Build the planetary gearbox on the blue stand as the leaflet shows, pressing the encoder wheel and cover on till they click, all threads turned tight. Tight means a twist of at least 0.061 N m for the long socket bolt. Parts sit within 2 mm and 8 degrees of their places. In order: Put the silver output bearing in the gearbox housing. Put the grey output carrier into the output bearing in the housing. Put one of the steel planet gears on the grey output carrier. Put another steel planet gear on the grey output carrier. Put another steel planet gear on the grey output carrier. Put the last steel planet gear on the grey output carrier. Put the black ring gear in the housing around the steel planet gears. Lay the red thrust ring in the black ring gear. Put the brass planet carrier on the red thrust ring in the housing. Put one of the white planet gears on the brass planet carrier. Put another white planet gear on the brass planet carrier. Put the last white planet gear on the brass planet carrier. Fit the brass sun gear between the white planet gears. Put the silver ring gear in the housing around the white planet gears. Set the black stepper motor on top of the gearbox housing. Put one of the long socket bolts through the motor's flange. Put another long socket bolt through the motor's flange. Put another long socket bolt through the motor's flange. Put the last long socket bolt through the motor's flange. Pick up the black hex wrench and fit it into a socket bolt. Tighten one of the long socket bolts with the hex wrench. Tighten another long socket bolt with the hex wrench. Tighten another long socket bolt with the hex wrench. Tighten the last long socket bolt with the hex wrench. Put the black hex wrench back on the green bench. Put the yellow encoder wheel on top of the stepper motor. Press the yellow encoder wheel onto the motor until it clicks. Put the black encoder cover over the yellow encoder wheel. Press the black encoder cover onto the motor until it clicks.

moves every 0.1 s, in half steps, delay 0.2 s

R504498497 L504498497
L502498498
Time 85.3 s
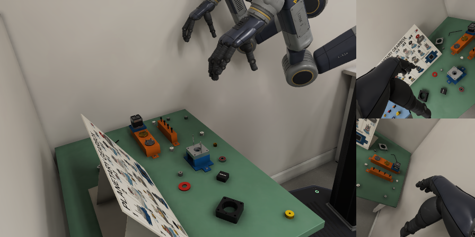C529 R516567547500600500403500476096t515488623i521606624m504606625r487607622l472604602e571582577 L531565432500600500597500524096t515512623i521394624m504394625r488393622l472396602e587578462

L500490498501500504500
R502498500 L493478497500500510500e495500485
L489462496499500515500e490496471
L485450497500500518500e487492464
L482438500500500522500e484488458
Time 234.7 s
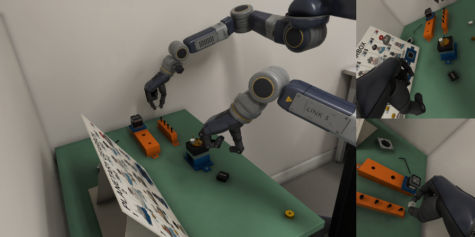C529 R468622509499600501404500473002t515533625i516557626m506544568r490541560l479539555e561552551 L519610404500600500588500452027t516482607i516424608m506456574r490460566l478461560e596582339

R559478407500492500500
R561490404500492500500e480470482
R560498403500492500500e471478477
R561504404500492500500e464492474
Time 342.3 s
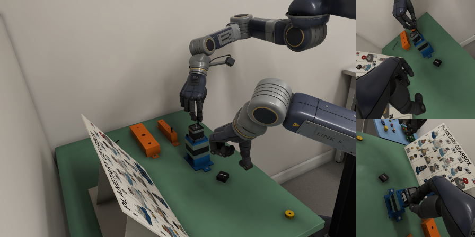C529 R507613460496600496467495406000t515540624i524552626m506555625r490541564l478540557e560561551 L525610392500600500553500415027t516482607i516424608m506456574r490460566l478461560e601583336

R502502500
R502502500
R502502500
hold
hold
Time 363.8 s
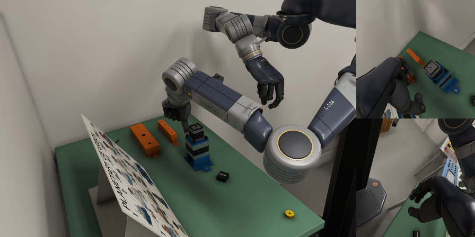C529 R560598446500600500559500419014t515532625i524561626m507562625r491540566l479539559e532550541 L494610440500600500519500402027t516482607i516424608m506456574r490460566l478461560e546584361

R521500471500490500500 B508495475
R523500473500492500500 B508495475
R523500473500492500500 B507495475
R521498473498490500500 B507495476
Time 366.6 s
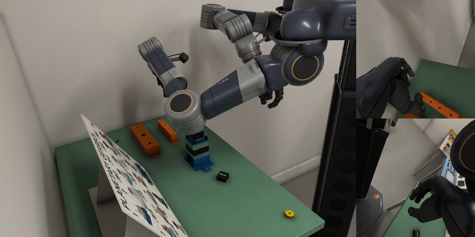C529 R560598446500600500558500419014t515532625i524561626m507562625r491540566l479539559e530547541 L482610505501600500478500402027t516482607i516424608m506456574r490460566l478461560e498584412

R503500495500498500500 B501499496
R504498497
hold
hold
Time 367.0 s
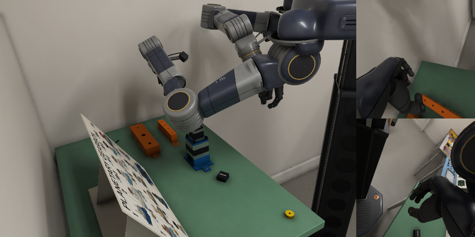C529 R560598446500600500558500418014t515532625i524561626m507562625r491540566l479539559e530547541 L483610508500600500477500403027t516482607i516424608m506456574r490460566l478461560e497584415

hold
hold
L489506496500494500500t501495500i501504500
L475514489500484500500t501488500i501512500
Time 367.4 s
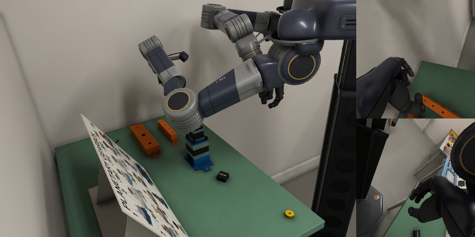C529 R560598446500600500558500419014t515532625i524561626m507562625r491540566l479539559e530547541 L483610508500600500477500403027t516482607i516424608m506456574r490460566l478461560e497584415

L455526476500472500500i501512500
L439536469500464500500i501505500
L426544464500458500500t501497500i501504500
L421546462500454502500t501500500i500501500
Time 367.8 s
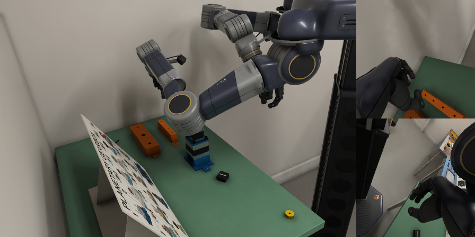C529 R560598446500600500558500419014t515532625i524561626m507562625r491540566l479539559e530547541 L477613506501600500488500401013t517473607i517434608m506456574r490460566l478461560e498586412

L419546463498452502500t500502498i501507497m500500499r500500499l501500499e510512480
L419546463498452502500t500501500i500502500m500500501r500500501l501500500e507508484
L419546463500452502500t500497499i500503499m500501500r500499500e507510493
L419548461500452500500t501490497i501507497m500500498r500499498l500499498e506510499
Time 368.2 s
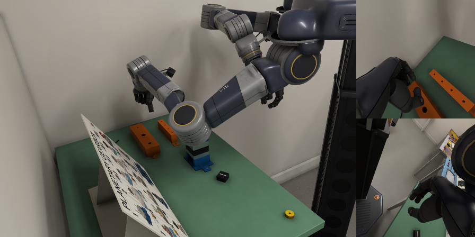C529 R560598446500600500558500419014t515532625i524561626m507562625r491540566l479539559e530547541 L460623497501600500522500402008t518471606i518438607m506456574r490460566l479461560e501590407

L419546461500452500500t500499499i500501500m499500500r500500499l500499500
L419546463500454502500t500501501i500497502m500500501r500501501l500500501
L420546465498454502500i499495502m500500502
L420546465498452502500i499497501r500500501
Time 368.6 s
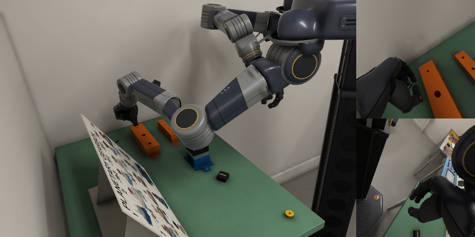C529 R560598446500600500558500419014t515532625i524561626m507562625r491540566l479539559e530547541 L441634489501600500555499416000t518465604i519444605m506457572r490459565l479460558e502592406

L424542468500456502500
L433536470500460502500
L451526479498470502500
L471514487498482502500
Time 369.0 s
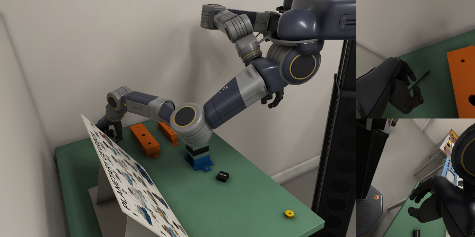C529 R560598446500600500558500419014t515532625i524561626m507562625r491540566l479539559e530547541 L424644481501600500580499440005t518468606i518439608m506457574r490460566l479461560e501592411

L487504496500492502500
hold
hold
L504498501
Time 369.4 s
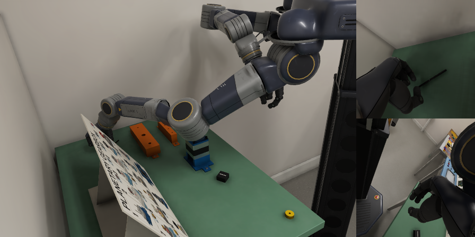C529 R560598446500600500558500419014t515532625i524561626m507562625r491540566l479539559e530547541 L415649477501600500588499453005t518468606i518439608m506457574r490460566l479461560e500591416

L504500501
L504508501498500502500
L504518501
L504520501
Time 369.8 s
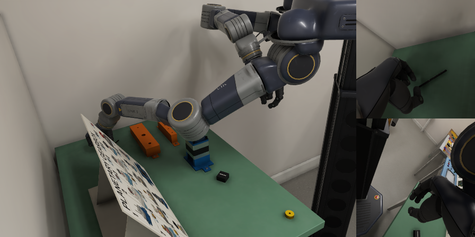C529 R560598446500600500558500419014t515532625i524561626m507562625r491540566l479539559e530547541 L416649477501600500588500453005t518468606i518439608m506457574r490460566l479461560e500592416

L504518501
L502510502e499498504
Le496494503
hold
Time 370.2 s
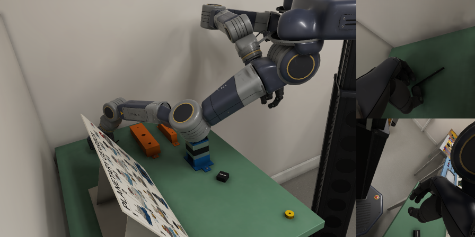C529 R560598446500600500558500419014t515532625i524561626m507562625r491540566l479539559e530547541 L416653477500600500588500453005t518468606i518439608m506457574r490460566l479461560e501593417

hold
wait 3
L505498503
Li500499500
hold
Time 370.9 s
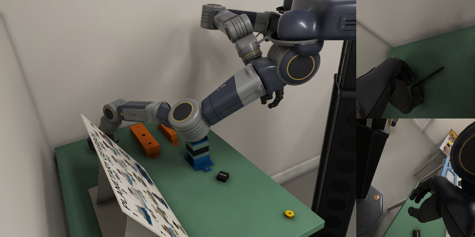C529 R560598446500600500558500419014t515532625i524561626m507562625r491540566l479539559e530547541 L416654477500600500588500453005t518468606i518439608m506457574r490460566l479461560e500593417

hold
Lt500495500i501505500
hold
Li500505500
Li500505500
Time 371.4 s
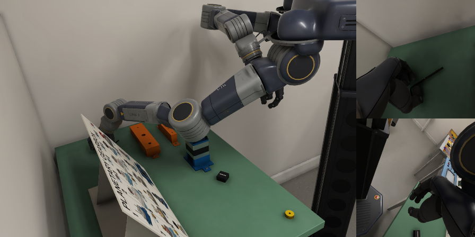C529 R560598446500600500558500419014t515532625i524561626m507562625r491540566l479539559e530547541 L416654478500600500588500453002t518466606i519440608m506457574r490460566l479461560e500593417

Li500505500
Lt500499500i501505500
Lt500498500
Lt500499500i500501500
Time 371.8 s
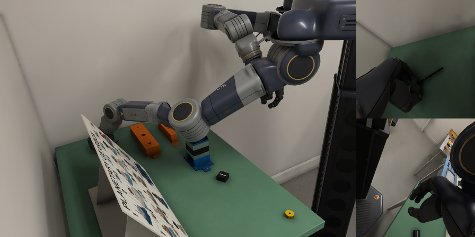C529 R560598446500600500558500419014t515532625i524561626m507562625r491540566l479539559e530547541 L416654478500600500588500453000t518463606i519446608m506457574r490460566l479461560e500593417

Lt500498499i500502499m500500499r500500499l500500499
L502500502t500498498i500503498m500500497r500500497l500500497
Lt500497498
Lm500500497r500500497l501500497
Lm500500497r500500497l501499497
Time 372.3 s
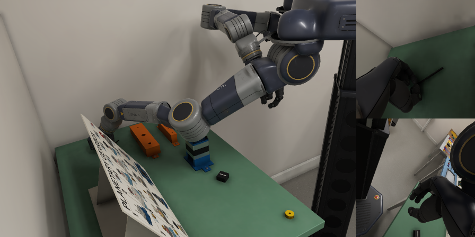C529 R560598446500600500558500419014t515532625i524561626m507562625r491540566l479539559e530547541 L416654478500600500588500453000t518463607i519448608m506457573r490460565l479461559e500593417

L504494499m500500497r500500497
L504482501
L505472503m500500497r500499498l500499499
L509468506
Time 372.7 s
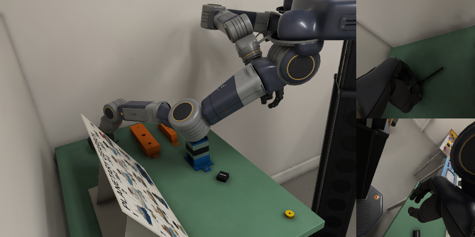C529 R560598446500600500558500419014t515532625i524561626m507562625r491540566l479539559e530547541 L416653478500600500588500453000t518463606i519448608m506456569r490460561l479460555e500593417

L522462516500506500500
L536454530500512500500
L549446541500518500500
L561440549500522500500e496486489
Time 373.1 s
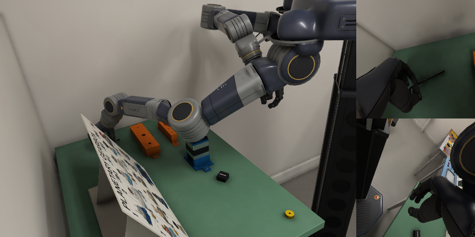C529 R560598446500600500558500419014t515532625i524561626m507562625r491540566l479539559e530547541 L418647479500600500588500452000t518462606i519448608m507456566r490459559l479459554e500591415

L566436556500524500500e495482493
L568436556500522500500e492482502
L568436556500522498500e491480508
L568436556500524498500e488476513
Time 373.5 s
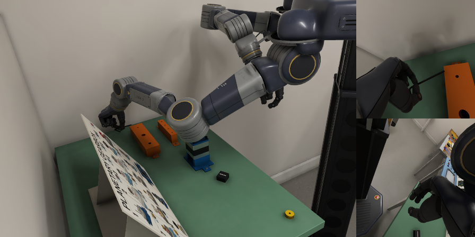C529 R560598446500600500558500419014t515532625i524561626m507562625r491540566l479539559e530547541 L430635489499600500579501439000t518462606i519448608m507456566r490459559l479459554e500589412

L570438557500524500500
L572440555500524500500
L574444555500524498500
L578446554500524498500
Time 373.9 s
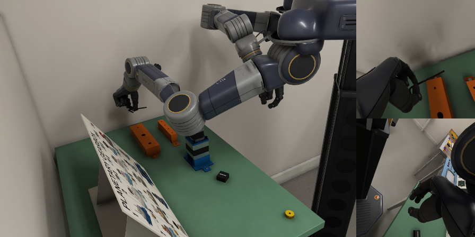C529 R560598446500600500558500419014t515532625i524561626m507562625r491540566l479539559e530547541 L444621501499600500567501426000t518462606i519448608m507456566r490459559l479459554e497585413

L580450554500524500500
L582454553500524500500e491476528
L586458552500524498500
L588460552500524500500
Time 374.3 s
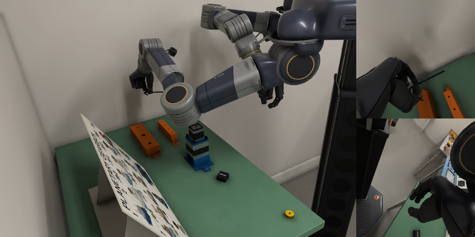C529 R560598446500600500558500419014t515532625i524561626m507562625r491540566l479539559e530547541 L460610513499600500553500415000t518462606i519448608m507456566r490459559l479459554e496581419

L589464550500524500500
L591468549500524500500
L593472547500524498500e499480547
L593476547500524498500e501480545
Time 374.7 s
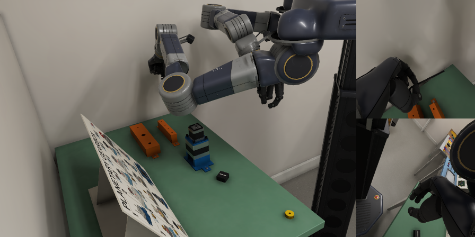C529 R560598446500600500558500419014t515532625i524561626m507562625r491540566l479539559e530547541 L479601524499600500537500407000t518462606i519448608m507456566r490459559l479459554e494576427

L594478545500524500500
L596480544500522500500
L594480543500522500500
L583482539500520500500
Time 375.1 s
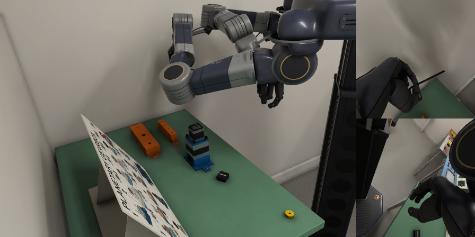C529 R560598446500600500558500419014t515532625i524561626m507562625r491540566l479539559e530547541 L499596534499600500519500402000t518462606i519448608m507456566r490459559l479459554e495572437

L552488524500512500500
hold
L502500500
hold
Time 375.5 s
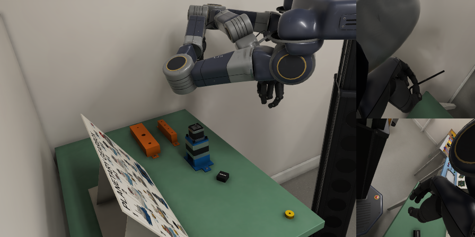C529 R560598447500600500558500419014t515532625i524561626m507562625r491540566l479539559e530547541 L516592542499600499506499400000t518462606i519448608m507456566r490459559l479459554e497570447

hold
hold
hold
hold
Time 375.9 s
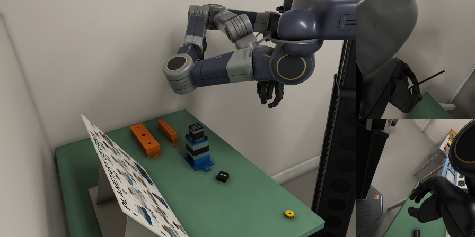C529 R560598446500600500558500419014t515532625i524561626m507562625r491540566l479539559e530547541 L516593542499600500506500400000t518462606i519448608m507456566r490459559l479459554e497570447

L502500498
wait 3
L490506492
L474516483e493508473
L454526472
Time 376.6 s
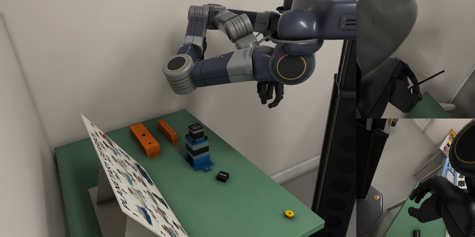C529 R560598446500600500558500419014t515532625i524561626m507562625r491540566l479539559e530547541 L515593542499600500506500400000t518462606i519448608m507456566r490459559l479459554e497571447

R500498500 L440530465
R498490509500494500500 L426526457
R492482524500488500500 L417518453
R484468542500480500500 L417510453
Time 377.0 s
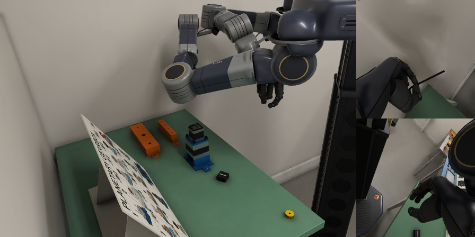C529 R560597447500600500559500419014t515532625i524561626m507562625r491540566l479539559e530547541 L504599536499600500506500400000t518462606i519448608m507456566r490459559l479459554e495574440

R479456557500474500500e511506537 L422502458e497500464
R474450566500468500500e513498536 L443500468
R473446571500466500500 L463500479
R475448568502468500500 L484500489
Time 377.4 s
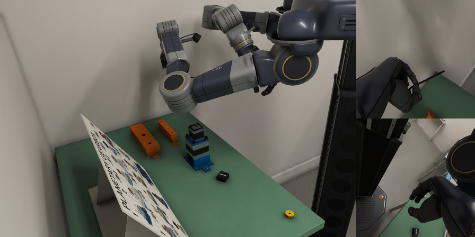C529 R556590457500600500571500430014t515532625i524561626m507562625r491540566l479539559e531549547 L486601526500600500506500400000t518462606i519448608m507456566r490459559l479459554e495577430

R477452562502470500500
R483464546502476500500
R489478529502484500500
R496490513
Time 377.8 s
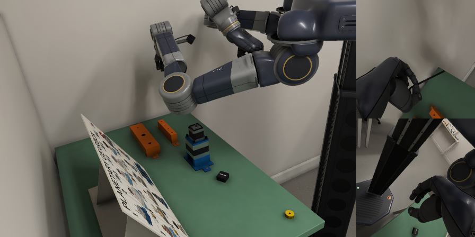C529 R550579471500600499585499448014t515532625i524561626m507562625r491540566l479539559e534549553 L483601524500600500506500400000t518462606i519448608m507456566r490459559l479459554e494577427

Li501504498m500499500r500499499
R502498500
hold
hold
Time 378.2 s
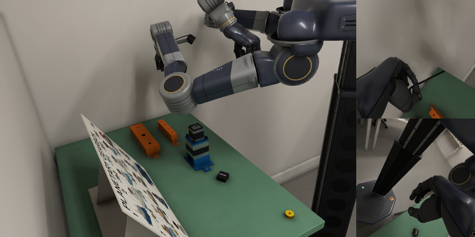C529 R549577473500600500588500452014t515532625i524561626m507562625r491540566l479539559e534549554 L483601524499600500506500400000t518462606i519448608m507456566r490459559l479459554e494577427

hold
R504500501
hold
hold
hold
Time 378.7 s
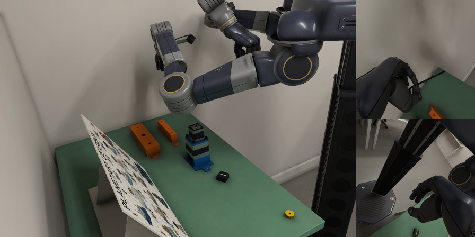C529 R549577473500600500588500452014t515532625i524561626m507562625r491540566l479539559e534549554 L483601524499600500506500400000t518462606i519448608m507456566r490458559l479459554e494577427

hold
R502500502 B500500501
R501500504e504494507 B499500502
R501498504500502500500e504496507 B499500504
R503498504e504500507 B499500505
R501500504500502500500 B499500506
R497500507500504500500 B498500507
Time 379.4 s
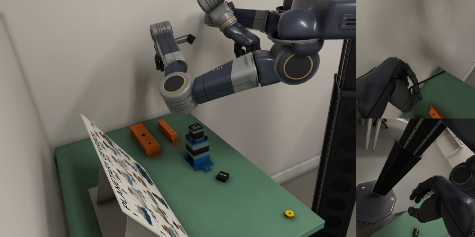C529 R549577474500600500588500452014t515532625i524561626m507562625r491540566l479539559e534548554 L483601524499600500506500400000t518462606i519448608m507456566r490458559l479459554e495577427

R498500509 B498501508
R500500508500504502500 B498501509
R500498508500504502500 B497500510
R500498510500504500500 B497500511
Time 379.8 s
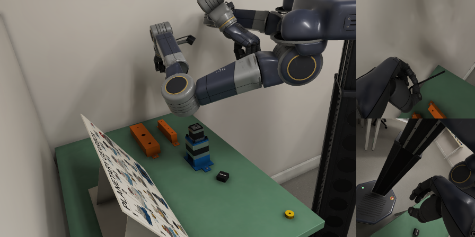C529 R549577474501600500588499452014t515532625i524561626m507562625r491540566l479539559e534548554 L482601521499600500508500400000t518462606i519448608m507456566r490458559l479459554e496577424

R501500514500504500500 B497501513
R499500515500506500500 B497501514
R496500513500506500500 B496500514
R497500515500506500500 B496500515
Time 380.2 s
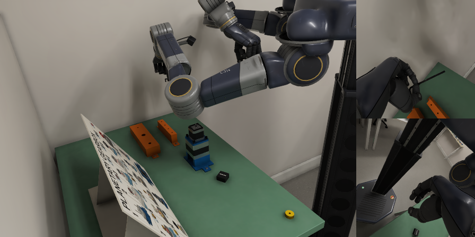C529 R549577474500600500588500452014t515532625i524561626m507562625r491540566l479539559e533549554 L482601516499600500512500401000t518462606i519448608m507456566r490458559l479459554e499577420

R497500517500506500500 B496501517
R497498517500508500500 B496501518
R495498517500508500500e513498524 B496501518
R496500519500508500500e512500522 B495501518
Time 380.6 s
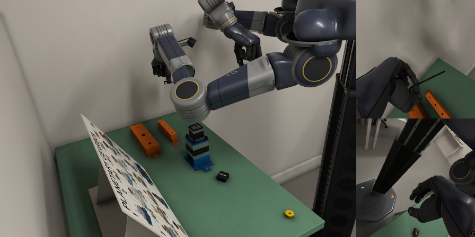C529 R549577474500600500588500452014t515532625i524561626m507562625r491540566l479539559e532550554 L481601509499600499516500401000t518462606i519448608m507456566r490458559l479459554e503577414

R496500519500508500500e513502524 B495501519
R498500519500508500500 B495500521
R496498521500508500500 B495500522
R494500524500508500500 B495501522
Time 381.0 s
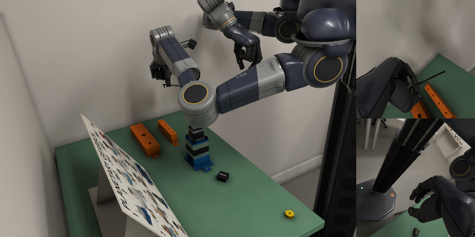C529 R549577474500600500587500451014t515532625i524561626m507562625r491540566l479539559e532550554 L480601501500600499522500402000t518462606i519448608m507456566r490458559l479459554e508577407

R496500521500508500500 B495501522
R496500521502510502500 B494501522
R494498524502510502500 B494501523
R496498523500508500500e518498531 B494501524
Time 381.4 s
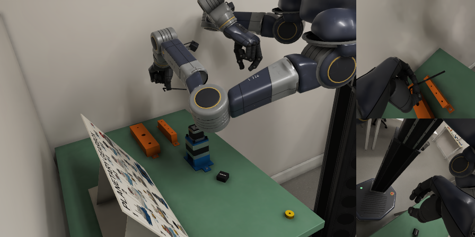C529 R549577474500600499588499452014t515532625i524561626m507562625r491540566l479539559e531551554 L480601492500600499528500404000t518462606i519448608m507456566r490458559l479459554e514577400

R494500524500508500500e518500531 B494501524
R492500524500510500500 B494501524
R494498524500510500500 B494501524
R495500525500510500500 B494501525
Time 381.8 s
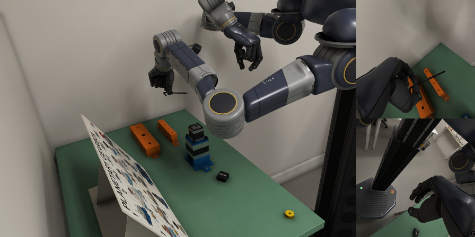C529 R549577474500600500588500452014t515532625i524561626m507562625r491540566l479539559e531551554 L481601482500600499535500406000t518462606i519448608m507456566r490458559l479459554e521577393

R495500525500510500500 B494501525
R494498524500510500500 B494500525
R494498524502510500500 B494500525
R495500525502510500500 B494501525
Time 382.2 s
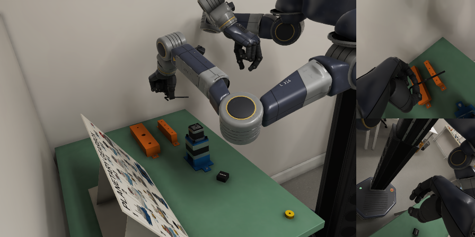C529 R549577474500600499588500452014t515532625i524561626m507562625r491540566l479539559e530553554 L483601472500600499542500409000t518462606i519448608m507456566r490458559l479459554e530577386

R495500525500510500500e520502529 B494501525
R496500523500510500500e520502529 B494501525
R496500523500510500500e520502529 B494501524
R494500524500510500500 B494501524
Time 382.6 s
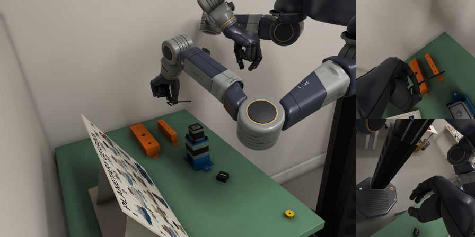C529 R549577474500600500588500452014t515532625i524561626m507562625r491540566l479539559e530554553 L485601461500600499549500413000t518462606i519448608m507456566r490458559l479459554e538577379

R494498524500508500500 B494501524
R494498524500508500500 B494501524
R496498521500510502500 B494501523
R496500521500510502500 B494501522
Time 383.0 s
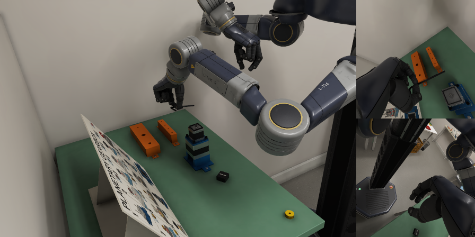C529 R549577474500600500588499452014t515532625i524561626m507562625r491540566l479539559e530555553 L488601451500600499555500417000t518462606i519448608m507456566r490458559l479459554e547577373

R496500521500508500500 B495501522
R496500521500508500500 B495501521
R496498519502508500500 B495500521
R496498519502508500500e517498523 B495500520
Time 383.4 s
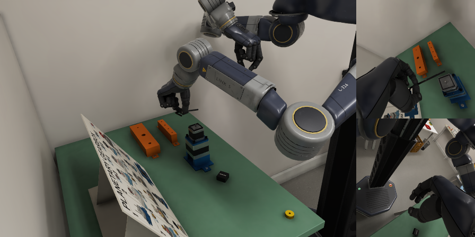C529 R549577474500600499588500452014t515532625i524561626m507562625r491540566l479539559e530557552 L492601442500600499561500421000t518462606i519448608m507456566r490458559l479459554e556577369

R496498521500508500500 B495501520
R496500519500508500500 B495501518
R497500515500508500500 B496501518
R497500515500506500500 B496501517
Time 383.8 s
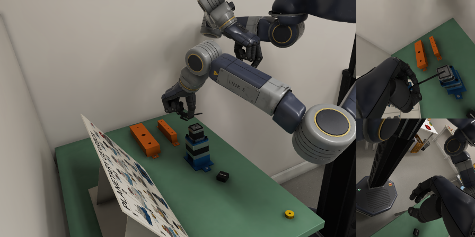C529 R549577474500600500588500452014t515532625i524561626m507562625r491540566l479539559e531557552 L496601435500600499566500425000t518462606i519448608m507456566r490458559l479459554e564577365

R497500515500506500500 B496501516
R499498515500506502500 B496500515
R499498515500506502500 B497500514
R499500515500504500500 B497500513
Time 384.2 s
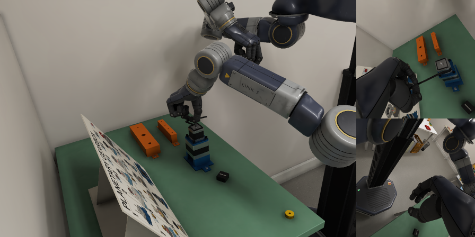C529 R549577473501600500588499452014t515532625i524561626m507562625r491540566l479539559e531559551 L499601428500600499570500428000t518462606i519448608m507456566r490458559l479459554e571577362

R498500513500504500500 B497501512
R500498508500504500500 B497501511
R500498508500504500500 B498500510
R500498508500504500500 B498500509
